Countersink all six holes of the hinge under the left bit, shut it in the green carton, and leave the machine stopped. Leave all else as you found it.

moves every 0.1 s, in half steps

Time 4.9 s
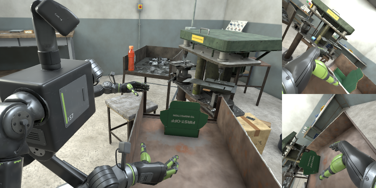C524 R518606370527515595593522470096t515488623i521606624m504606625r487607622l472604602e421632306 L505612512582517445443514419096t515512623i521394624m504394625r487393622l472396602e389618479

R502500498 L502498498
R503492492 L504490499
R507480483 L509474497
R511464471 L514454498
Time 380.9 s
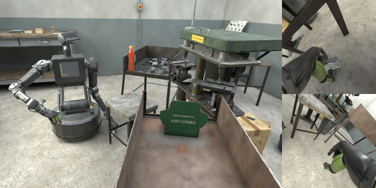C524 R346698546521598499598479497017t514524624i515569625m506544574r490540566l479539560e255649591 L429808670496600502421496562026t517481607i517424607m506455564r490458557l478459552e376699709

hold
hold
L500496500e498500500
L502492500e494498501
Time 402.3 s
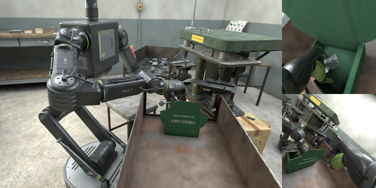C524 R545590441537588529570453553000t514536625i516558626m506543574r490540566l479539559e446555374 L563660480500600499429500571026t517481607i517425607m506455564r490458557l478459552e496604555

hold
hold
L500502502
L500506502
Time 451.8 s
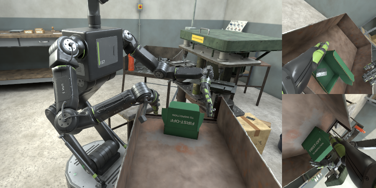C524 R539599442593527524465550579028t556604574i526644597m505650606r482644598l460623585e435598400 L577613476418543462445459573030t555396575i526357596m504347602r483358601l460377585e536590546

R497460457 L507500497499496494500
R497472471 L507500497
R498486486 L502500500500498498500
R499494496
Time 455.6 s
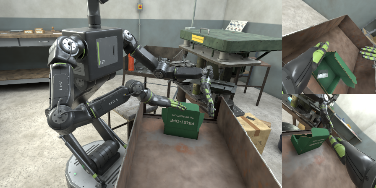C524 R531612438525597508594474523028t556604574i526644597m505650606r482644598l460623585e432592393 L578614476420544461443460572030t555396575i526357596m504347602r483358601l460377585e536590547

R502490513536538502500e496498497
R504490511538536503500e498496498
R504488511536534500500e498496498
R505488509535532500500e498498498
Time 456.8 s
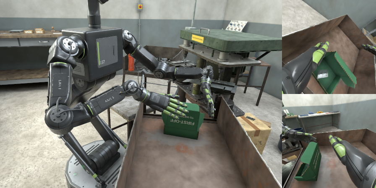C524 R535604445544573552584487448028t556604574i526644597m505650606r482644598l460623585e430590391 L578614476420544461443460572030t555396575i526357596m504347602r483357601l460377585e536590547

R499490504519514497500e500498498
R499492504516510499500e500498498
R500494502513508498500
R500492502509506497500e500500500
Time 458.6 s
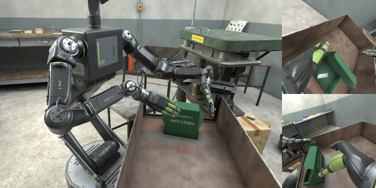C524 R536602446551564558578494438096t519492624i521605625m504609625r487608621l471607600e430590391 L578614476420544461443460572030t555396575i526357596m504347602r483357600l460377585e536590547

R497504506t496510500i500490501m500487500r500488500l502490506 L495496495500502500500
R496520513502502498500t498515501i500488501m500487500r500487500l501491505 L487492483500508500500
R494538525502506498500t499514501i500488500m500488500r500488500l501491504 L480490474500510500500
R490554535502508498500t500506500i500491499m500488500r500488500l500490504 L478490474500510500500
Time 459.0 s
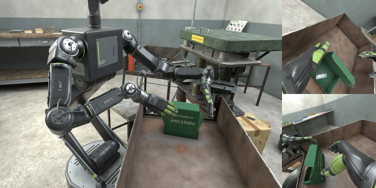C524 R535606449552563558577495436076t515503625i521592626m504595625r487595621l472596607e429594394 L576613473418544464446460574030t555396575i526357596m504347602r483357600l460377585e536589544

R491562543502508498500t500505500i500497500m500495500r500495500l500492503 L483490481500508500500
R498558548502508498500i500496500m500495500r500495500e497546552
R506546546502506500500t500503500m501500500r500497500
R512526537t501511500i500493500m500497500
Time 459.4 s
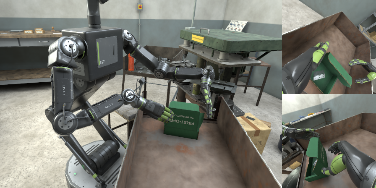C524 R535619459556562556573495432065t515507625i521587625m504588625r488588622l472588610e428604405 L574612471417544467449460576030t555396575i526357596m504347602r483357600l460377585e536589542

R510510524t500503500i500499500m500499500 L498498500
R504502513t500512499i500494500m500495499
Rt500495500i500502500m500499500
hold
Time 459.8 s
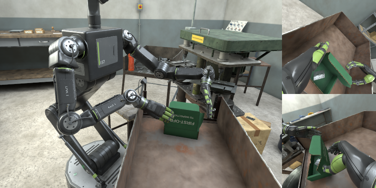C524 R537620462556562556573496432052t515516624i521582625m504585625r488586622l472588610e430606408 L574612471417544467449460576030t555396575i526357596m504347602r483357600l460377585e536589542

Rt500492500 L498498500
hold
R502498502 L496496501500502502500
R507498507 L491494507501504506500
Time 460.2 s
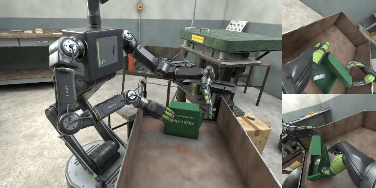C524 R537620462556562556573496432062t515508624i521585625m504586625r488586622l472588610e430606408 L573612471416544468450460576030t555396575i526357596m504347602r483357600l460377585e537589542

R512500510 L486492510502506513500
R512500512 L484492511502508514500
R512498512 L482492509500508512500
R512498510 L480494509502506511500
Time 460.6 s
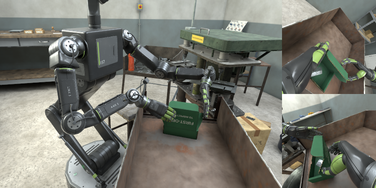C524 R540621465556562556573496432062t515508624i521585625m504586625r488586622l472588610e433607411 L570611473411536472457455578030t555396575i526357596m504347602r483357600l460377585e537588542

R512498510 L480494509502506511500
R513498508 L480494509500506510500r499498497
R513500504 L481494507501506508500
R513498504 L483494507503506509500r499498497
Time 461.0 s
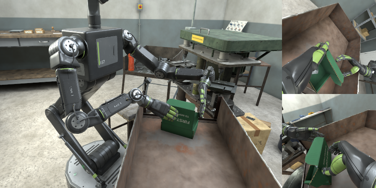C524 R543621466556562556573496432064t515506624i521585625m504586625r488586622l472588610e436607413 L567610475408530476464451580030t555396575i526357596m504347602r482356599l460377585e537589542

R510498502t500502500 L485494505503504509500r500498496
Rt501503500 Lr500498496
Rt501504500 Lr500498495
L496498499500502500500
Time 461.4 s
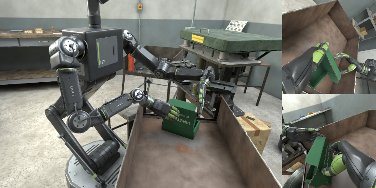C524 R545621467556562556573496432064t515506624i521585625m504586625r488586622l472588610e437607413 L565609476406527478467449580030t555396575i526357596m504347602r483354597l460377585e537589542

Rt501505501 Lr499501498
Lr499498495
Lr499500498
Rt501503500 Lr500501500
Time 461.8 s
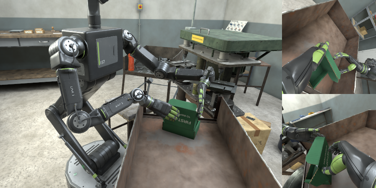C524 R545621467556562556573496432061t515509625i521585625m504586625r488586622l472588610e437607413 L565609476406527479468449580030t555396575i526357596m504347602r482352591l460377585e537589542

hold
R496498501500504498500 L500498498498500498500r500502503
R487498502502510498500t501501500 L505500495499502494500r500502504
R477498504502516500500e484516520 L510500490498506489500r500502504
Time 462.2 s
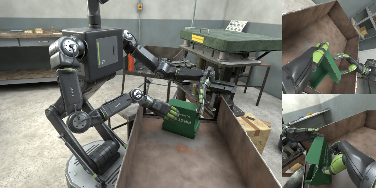C524 R544621467558561554571496429060t515510625i521585625m504586625r488586622l472588610e436609415 L566610476406529479467450580030t555396575i526357596m504347602r482354593l460377585e537588541

R466496506502522500500t500499500 L515502484496508485500r501502504
R462496510502526498500t499498500 L519504483497508483500r501502504
R465498512502526498500 L521502485497508481500r501502504
R470500519502522498500 L517502487497508483500r500501502
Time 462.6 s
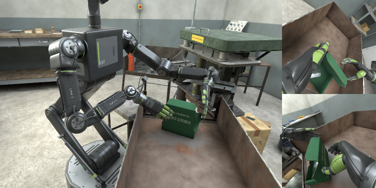C524 R537620468567560544557497418061t515509625i521585625m504586625r488586622l472588610e431614424 L570611472409539484467457584030t555396575i526357596m504347602r483356598l460377585e540583536

R473502530500520500500 L512502488498506487500r500499500
R480502535500518500500e497516550 L507500493499504492500
R492502533500514498500 L502498498
R503502529500510498500 L500498500498500498500
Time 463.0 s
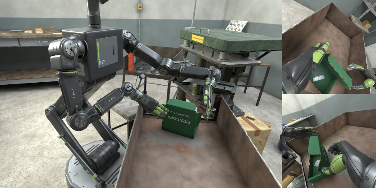C524 R534621475573559535546497411062t515508625i521585625m504586625r488586622l472588610e430617435 L572612471411544487467460585030t555396575i526357596m504347602r482355598l460377585e542580533

R510502524500508500500
R511500518500506500500
R505500509
hold
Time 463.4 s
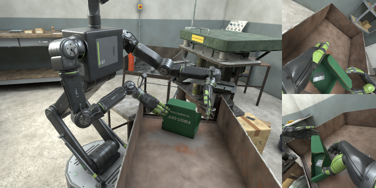C524 R536622479574559532542497409062t515509625i521585625m504586625r488586622l472588610e432618441 L572612471412545486467461586030t555396575i526357596m504347602r482355598l460377585e541580534

hold
hold
Re515494486
Re535484459
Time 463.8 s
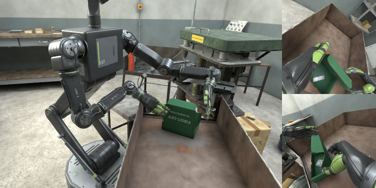C524 R536622479574559532542497409062t515509625i521585625m504586625r488586622l472588610e433618439 L572612471412545486467460586030t555396575i526357596m504347602r482355598l460377585e541580534

R500496500e552474444
Re559468441
Re560462445
Re561458450 L496496499
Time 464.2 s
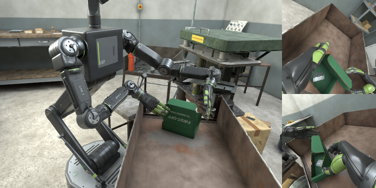C524 R536622479574559532542496409062t514508625i521585625m504586625r488586622l472588610e445611427 L572612471412545486467460586030t555396575i526357596m504347602r482355598l460377585e541580534

Re562454456
Re561450462
R498498502e560446468
Re561442474
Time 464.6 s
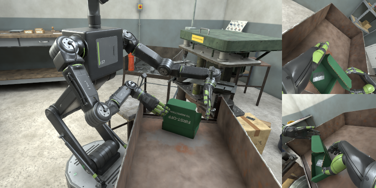C524 R536622479574559532542496409062t515508625i521585625m504586625r488586622l472588610e457601418 L572612471412545486467460586030t555396575i526357596m504347602r482355598l460377585e541580534

Re561440478
Re560438484
Re552442491
hold
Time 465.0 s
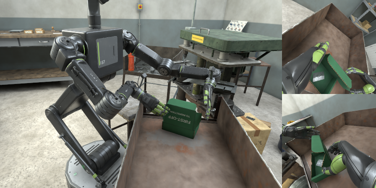C524 R536622479574559532542496409062t514508625i521585625m504586625r488586622l472588610e470588415 L572612471412545486467460586030t555396575i526357596m504347602r482355598l460377585e541580534

hold
hold
R495496503498500502500 L497496506502502500500
R497496508496500501500 L496496511502504502500
R500498510e496514513 L496496511501506504500
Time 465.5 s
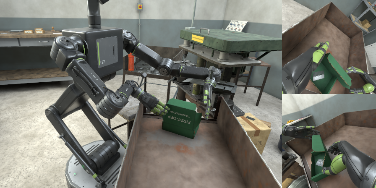C524 R536621479574560531542495409062t515508625i521585625m504586625r488586622l472588610e471587416 L572612472411544488468460586030t555396575i526357596m504347602r482355598l460377585e542580534

R505500509e490518510 L494496509501506506500
R508498503e491514507 L493494507503504507500
R509498497e491512503 L493494507503504507500
R509498493e490512500 L495494507503504507500
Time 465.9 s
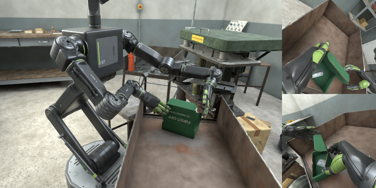C524 R538622480574560531542495409062t515508625i521585625m504586625r488586622l472588610e469590418 L571611474409540492473457586030t555396575i526357596m504347602r482355598l460377585e543577533

R509498495e490510500 L494494509503506509500
R507498495e491510503 L492494509505506509500
R507498497e491510503 L492494509505506507500r500499499
R507498497i501500500e491512505 L492494511503504507500r500499499
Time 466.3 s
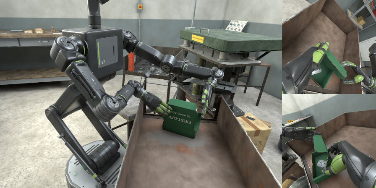C524 R540622480574560531542495409063t515507625i520585625m504586625r488586622l472588610e467593418 L571610476406534496480453586030t555396575i526357596m504347602r482354596l460377585e544573530

R509498497t501503500i501499500m500499500r500494500l500494500e491510505 L492494511503506509500r500499499
R509498495t501507500i500496500m500498500e491510505 L494496511505506509500r500501501
R507498495t501512499i500494500m500497499e489510502 L490492510505506509500e508438463
R507498493500498500500t500510500e490508500 L488494510e500498498
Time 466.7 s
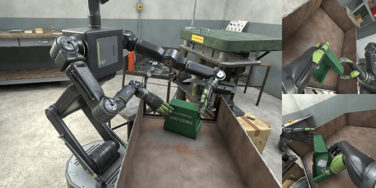C524 R542622479574560531542495409060t515509625i520585625m504584625r488581622l472582610e465595419 L570609478404528500486450585030t555396575i526357596m504346601r482353595l460377585e546563523

R507498495500496500500t500507500m500498500r500498500l500499500e490506496 L486496510i501499500e494550533
R509498495500494500500t499504500i501496500 L484498511502502502500i501499500r500503502e489558541
R509498493500490500500t500503500m500500501 L478500508i501501502m500503503r501503503e490544533
R510498492500488500500t500504500i501498500m500501500 L481500507m500504505r501504504e492528521
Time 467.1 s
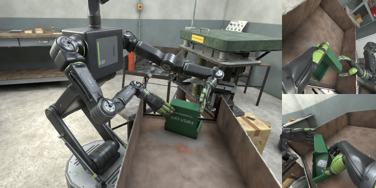C524 R543622478572561533545495411062t515506624i520584625m504582625r488579622l472581610e463595417 L569609480404528500485450585034t555396575i527352591m504343597r482354596l460377585e545572531

R508498491502486500500t500505500i501499500 L481500505
R507498493502486500500t499506500 Li500505507r500504503
R507496493500488500500t499508500 L483500503i500506508m500506507r500504503
Rt499512500m500499500 Li500507509m500507508r500503503
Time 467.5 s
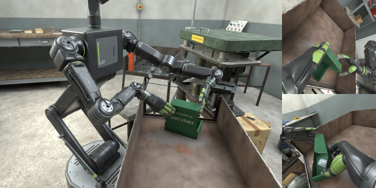C524 R543622477569561539552496415068t515501624i519585625m504583625r488579622l472581610e462594413 L568609481404528499484450585035t555396575i527351590m504342596r482358599l460377585e544575534

Rt500515500i501495500 Li500508510m500507509r500501501
Rt500516500m500498500 Lm500507509r500499500
Rm500499500 Li500509510m501508509
R505498497t500514501 L486500502i499508509m501508510
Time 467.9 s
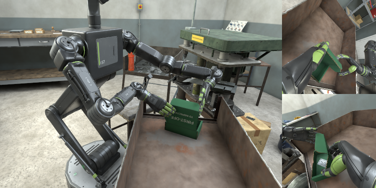C524 R543622477568561540553496415066t515502624i519585625m504582625r488579622l472581610e462593413 L568609481404529499484450585033t555396575i528354594m504343597r482358600l460377585e544576534

Rt500512501i502496501m500501500 Li499509509m501509510r500498498
Rt500510501i502497501 L486500502i498510510m501510511r500497498
R498498498500502498500t500512500i502496500 L488500500m501511512
R492498501500510498500t500516500i502495500m500499500 L492500499
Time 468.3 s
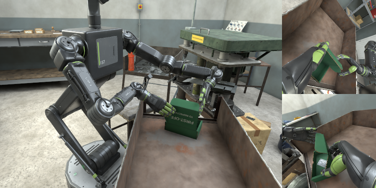C524 R543622477569561539552496415067t515501624i519585625m504582625r488579622l472581610e462594413 L569609481404528498484450585030t555396575i528357597m504346601r482354597l460377585e544575533

R486496502498514498500t500521500i502492500m500498500 L494500497i498509509m501510510r500500499
R484496501498514498500t500518500i501492500e494522525 L494500499i497507507r500499498
R482496501500514498500t499511500i501494500m500499500e487526526 Lm502507506
R481496503500512500500t499505500i501495500m500501500e486524524 L490498500i497504503m502505504r500499498
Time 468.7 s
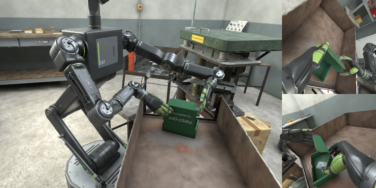C524 R540622477573560531543495410059t516509625i520586625m504581625r488579622l472581610e460599418 L570609480404528500486450585024t555396575i528364604m504351607r483356599l460377585e545570529

R483496503498510500500t499503500i501496500m500502500e486522524 Li497500499r500498497
R484496501498510498500t500501500e486518520 Li497498498
Ri501497500e492510511 Lm502502501r500497497
Rt501500500m500501500 Li498497498m501500500
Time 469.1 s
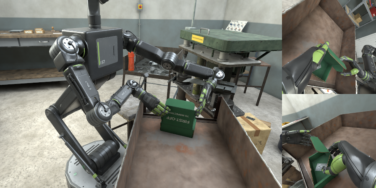C524 R537622477576560525535494407058t515510624i521583625m504582625r488579622l472581610e458602422 L569609480404527501487450585022t555396575i525364604m505354609r483357600l460377585e545569528

Rt501502500i500498500m500499500r500498500l500498500 Li501494495m501499499r499497497
Rt500498500i500503500m500503500r500507500l501505500 Li502494494m499495496r499498497
Li502495494m499495495
Rr500507500 Lm499495495r500501501
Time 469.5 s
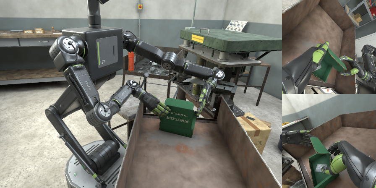C524 R537622477576560525535494407060t515509624i521584625m504584625r488583622l473585610e458602422 L569609480404527502487449585027t555396575i526358598m505350606r482355598l460377585e545569528

Rl500503499 Lm499496496r500499499
Li501499500r500499498
L494498501m500499499r500499499
Rl500501500 Lr500500499
